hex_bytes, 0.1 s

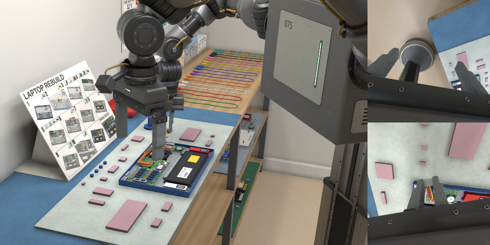R -31 695 1690, -1 100 1, 100 1 7, 17. L -67 395 881, 0 100 0, -62 0 79, 110. Base. Camera 766, 2 37 93, 100 -4 0

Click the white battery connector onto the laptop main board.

6C77A080080E7F75EBFFF800800800800800800000800800800
